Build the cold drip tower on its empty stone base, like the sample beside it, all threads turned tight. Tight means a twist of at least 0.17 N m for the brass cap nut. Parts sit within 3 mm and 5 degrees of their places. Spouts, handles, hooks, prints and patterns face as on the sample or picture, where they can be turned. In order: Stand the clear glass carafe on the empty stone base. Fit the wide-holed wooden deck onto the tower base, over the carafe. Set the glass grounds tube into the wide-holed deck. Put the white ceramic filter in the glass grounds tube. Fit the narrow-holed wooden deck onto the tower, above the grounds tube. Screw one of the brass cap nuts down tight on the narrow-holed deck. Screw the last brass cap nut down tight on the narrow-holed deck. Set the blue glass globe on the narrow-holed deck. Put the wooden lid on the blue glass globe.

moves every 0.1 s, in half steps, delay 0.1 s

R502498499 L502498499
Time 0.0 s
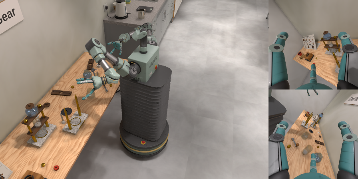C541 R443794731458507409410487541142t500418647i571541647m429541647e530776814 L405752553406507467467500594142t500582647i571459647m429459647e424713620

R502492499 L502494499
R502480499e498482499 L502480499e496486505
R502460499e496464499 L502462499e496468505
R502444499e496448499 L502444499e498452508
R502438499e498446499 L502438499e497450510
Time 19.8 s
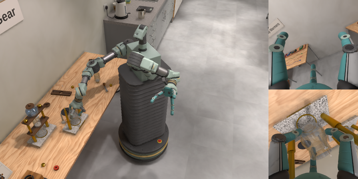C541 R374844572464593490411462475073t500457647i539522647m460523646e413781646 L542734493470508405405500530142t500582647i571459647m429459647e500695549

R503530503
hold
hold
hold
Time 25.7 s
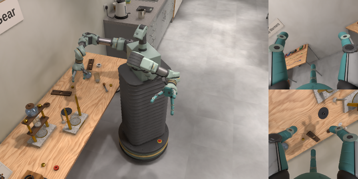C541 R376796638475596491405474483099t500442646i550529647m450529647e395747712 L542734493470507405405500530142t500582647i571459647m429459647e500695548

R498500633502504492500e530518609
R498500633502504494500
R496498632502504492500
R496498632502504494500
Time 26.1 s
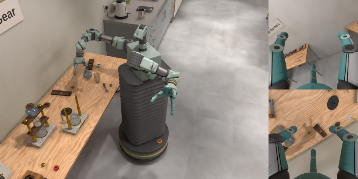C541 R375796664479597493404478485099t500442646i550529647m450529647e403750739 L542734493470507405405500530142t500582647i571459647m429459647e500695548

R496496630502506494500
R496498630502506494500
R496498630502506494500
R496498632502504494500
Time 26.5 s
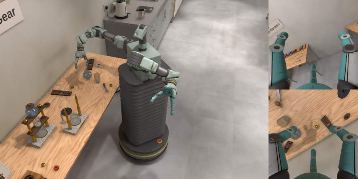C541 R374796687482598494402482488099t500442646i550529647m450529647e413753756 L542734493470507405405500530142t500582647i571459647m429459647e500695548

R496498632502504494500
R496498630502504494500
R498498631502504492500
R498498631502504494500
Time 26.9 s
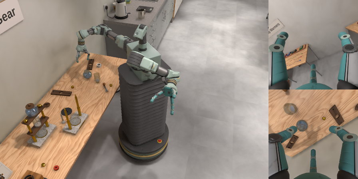C541 R373796711486599495402485490099t500442646i550529647m450529647e425756769 L542734493470507405405500530142t500582647i571459647m429459647e500695548

R496500630502504494500
R496504630502504494500
R497512629502506494500
R497520629504506495500
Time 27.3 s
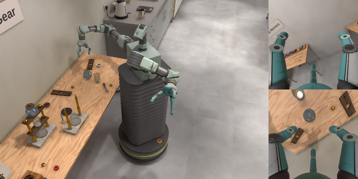C541 R372797735490599496401490492099t500442646i550529647m450529647e435758776 L542734493470507405405500530142t500582647i571459647m429459647e500695548

R498530625504506495500
R497538620504504495500
R498552616502504494500
R498562612502504494500
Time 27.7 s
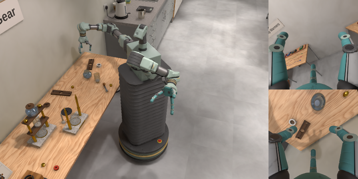C541 R371803757493600497400493495099t500442646i550529647m450529647e441760780 L542734493470507405405500530142t500582647i571459647m429459647e500695548

R499576602504504495500
R498588591503504497500
R500600577503504497500
R501608565503504497500
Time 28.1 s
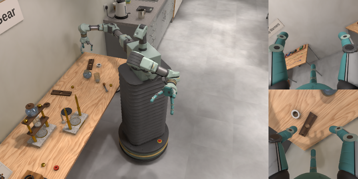C541 R370818775497600498400497498099t500442646i550529647m450529647e442761780 L542734493470507405405500530142t500582647i571459647m429459647e499695548

R501614552503504497500
R500618542
R502620530501502498500
R502618521
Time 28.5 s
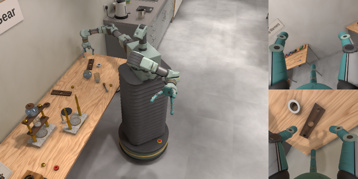C541 R370836784500600499400500500099t500442646i550529647m450529647e439762779 L542734493470507405405500530142t500582647i571459647m429459647e499695548

R503604511
R502584507
R502554501
R502530499
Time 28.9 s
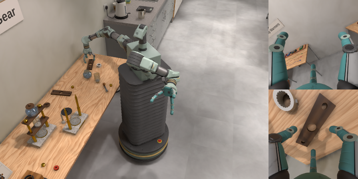C541 R370858787500600499400500500099t500442646i550529647m450529647e431768774 L542734493470507405405500530142t500582647i571459647m429459647e500695548

R502510499
hold
hold
hold
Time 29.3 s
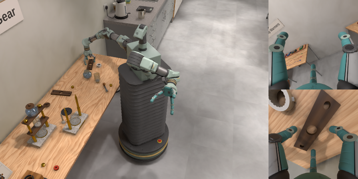C541 R370860787500600499400500500099t500442646i550529647m450529647e431769773 L542734493470507405405500530142t500582647i571459647m429459647e500695548

hold
hold
R501496496
R502496492
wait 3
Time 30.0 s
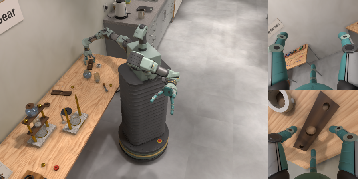C541 R370860786500600499400500500099t500442646i550529647m450529647e431769773 L542734493470507405405500530142t500582647i571459647m429459647e500695548

R502500501502500501500
R504506501
R504516501
R502520501
R502522501
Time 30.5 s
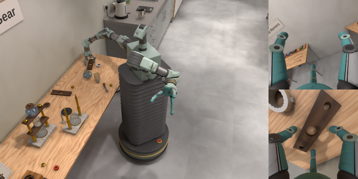C541 R370863786500600500400500500099t500442646i550529647m450529647e430770772 L542734493470507405405500530142t500582647i571459647m429459647e500695548

R502518499
R502512499
R502506499
hold
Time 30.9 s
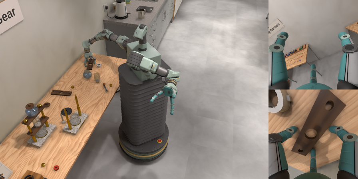C541 R370866786500600500400500500099t500442646i550529647m450529647e429772771 L542734493470507405405500530142t500582647i571459647m429459647e500695548

R502498499
hold
Rt500509500i493496500m507496500
Rt500512500i490494500m510494500
Ri490494500m510494500
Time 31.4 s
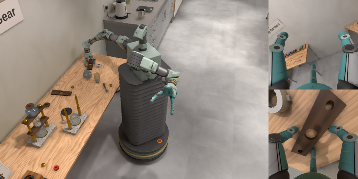C541 R370866786500600500400500500092t500447647i548527647m453527647e429772771 L542734493470507405405500530142t500582647i571459647m429459647e500695548

Rt500507500i490494500m510494500
Rt500501500i498499500m502499500
Rt500506499i493496499m507496499
Rt500511498i488493498m512492498
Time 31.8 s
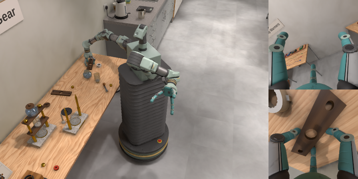C541 R370866786500600500400500500078t500452647i540524647m461524647e429772771 L542734493470507405405500530142t500582647i571459647m429459647e500695548

Rt500513498i487491497m513491497
Rt500516497i487489497m513489497
Rt500518497m510489497
Rt500516498i492489498m508488498
Ri493489498
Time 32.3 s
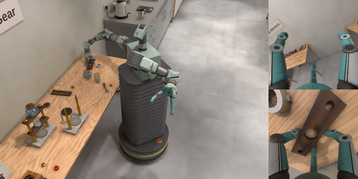C541 R370866786500600500400500500068t500453647i533522646m467522646e429772771 L542734493470507405405500530142t500582647i571459647m429459647e500695548

Ri494488498m507487498
hold
R502494499i489491497m511491497
R502490499
R502480501
R502464501
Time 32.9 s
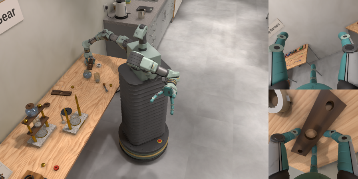C541 R370866786500600500400500500065t500453647i531522646m470522646e429772771 L542734493470507405405500530142t500582647i571459647m429459647e500695548

R502442492500498500500t500516497i493490497m507490497
R500418479500494500500
R494406458500488500500
R490404436500484500500i492491497m508490497
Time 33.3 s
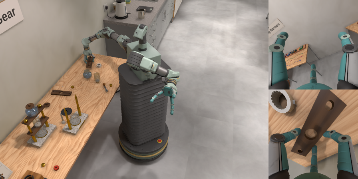C541 R369856784500600500400500498065t500453647i530522645m471522646e432768774 L542734493470507405405500530142t500582647i571459647m429459647e500695548

R485412418500480500500
R481416409500480500500
R482420407500480500500
R483420405500480500500
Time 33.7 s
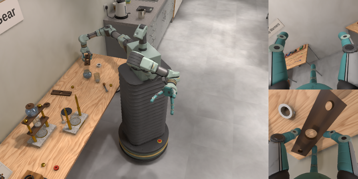C541 R366839768500600500401500485064t500453647i529522645m471522645e434763776 L542734493470507405405500530142t500582647i571459647m429459647e499695548

R483420405500478500500
R482418407500478500500
R482418407500480500500
R482420407501480498500i494490498
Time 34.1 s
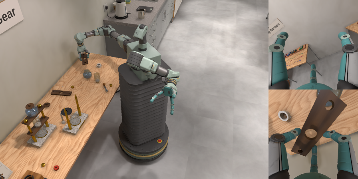C541 R362825752499600501404500472064t500453647i529522645m471522645e430762773 L542734493470507405405500530142t500582647i571459647m429459647e500695548

R484422407499482498500
R486426414500486500500e455478461 Le494502500
R488438429500490500500
R492454450i493491498
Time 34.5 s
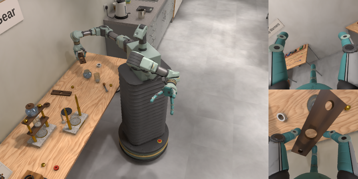C541 R359812737500600501407500463064t500453647i530522645m471522645e423759767 L542734493470507405405500530142t500582647i571459647m429459647e500695548

R497472470
hold
hold
hold
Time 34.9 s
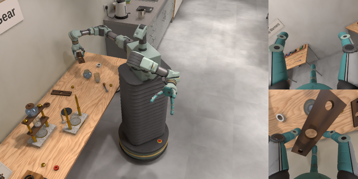C541 R359809733500600501407500462064t500453647i529522645m471522645e421758765 L542734493470507405405500530142t500582647i571459647m429459647e500695548

hold
hold
R504498499
hold
R504498501
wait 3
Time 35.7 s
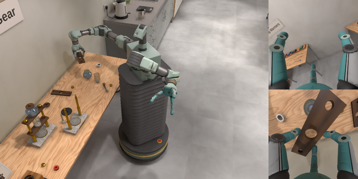C541 R359809733500600501407500462064t500453647i529522645m471522645e421758765 L542734493470507405405500530142t500582647i571459647m429459647e500695548

B500501501
B501505508
B502513523
B503524540
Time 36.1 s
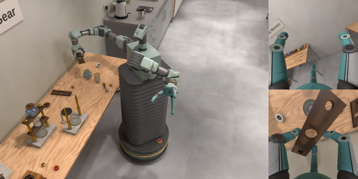C541 R357810728500600500408500460064t500453647i529522645m471522645e419758761 L546733493473507404404501527142t500582647i571459647m429459647e503695546

B503533555
B504540566
B504544573
B504546575
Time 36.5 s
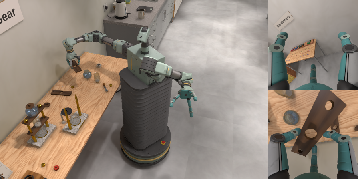C541 R353809683500600501417500445064t500453647i529522645m471522645e408758728 L580735484490508401401500510142t500582647i571459647m429459647e529695530

B503545573
B503541568
B503534558
B502526544
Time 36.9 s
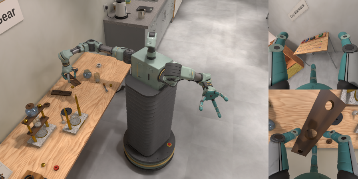C541 R358809637500600501429500430064t500453647i529522645m471522645e403758691 L619734484509508401400500491142t500582647i571459647m429459647e559695520

B502516527
R496502507498500499500
R496502507
hold
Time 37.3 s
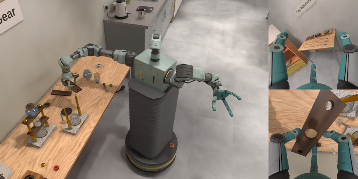C541 R360809625500600501432500427064t500453647i529522645m471522645e403758681 L628734486513508401401500487142t500582647i571459647m429459647e566695518

hold
hold
hold
hold
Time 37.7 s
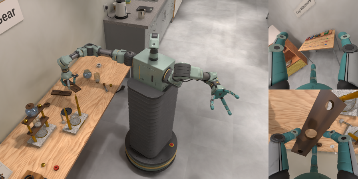C541 R360809626500600500432500427064t500453647i529522645m471522645e403758681 L627734486513507401401500487142t500582647i571459647m429459647e566695518

hold
hold
hold
hold
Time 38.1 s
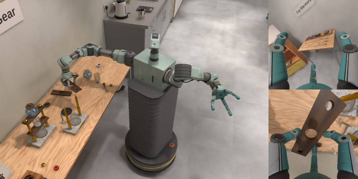C541 R360809626500600500432500427064t500453647i529522645m471522645e403758681 L627734486513507401401500487142t500582647i571459647m429459647e566695518

hold
R502482499500502500500
R502466494500506500500
R496446484500516500500
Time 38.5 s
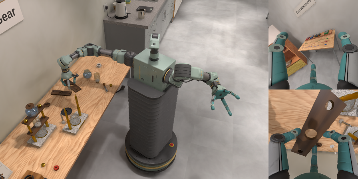C541 R360808625500600500431500428064t500453647i529522645m471522645e403757681 L627734486513507401401500487142t500582647i571459647m429459647e566695518

R492436470500528500500
R485440454500538500500
R479454439500544500500
R477470430500546500500
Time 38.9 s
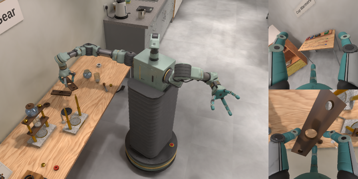C541 R357798618500600500418500443064t500453647i529522645m471522645e400753672 L627734486513507401401500487142t500582647i571459647m429459647e566695518

R479478425500546500500
R486482423499546502500
R494484423499546502500
R507484423499546502500
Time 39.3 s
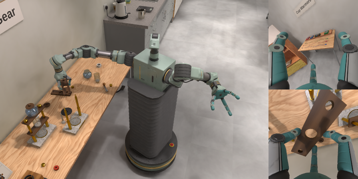C541 R353795605500600500405500469064t500453647i529522645m471522645e398749658 L627734486513507401401500487142t500582647i571459647m429459647e566695518

R517482424500546500500
R527484425500546500500
R534484429499546502500
R541484433499544502500
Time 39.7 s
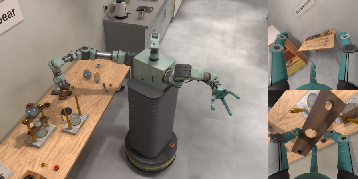C541 R357793591500600500400500497064t500453647i529522645m471522645e398745648 L627734486513507401401500487142t500582647i571459647m429459647e566695518

R549484435500544500500
R556488438500546500500
R560498441500544500500
R552520453498534499500
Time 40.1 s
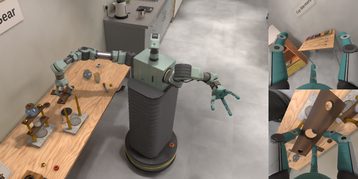C541 R366791580500600500403500524064t500453647i529522645m471522645e399741641 L627734486513507401401500487142t500582647i571459647m429459647e566695518

R537540467498522499500
R519542487
R507530498
hold
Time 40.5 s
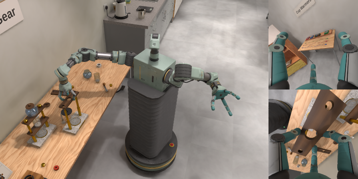C541 R370798575500600500406500534064t500453647i529522645m471522645e399744640 L627734486513507401401500487142t500582647i571459647m429459647e566695518

R501502502
hold
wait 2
R503498503
R503500503501500498500
